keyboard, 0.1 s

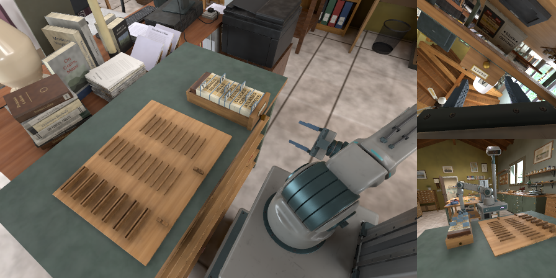R 327 682 520, -83 0 56, -42 66 -63, 70. Base. Camera 697, -1 81 59, 100 2 0

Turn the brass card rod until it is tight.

esc
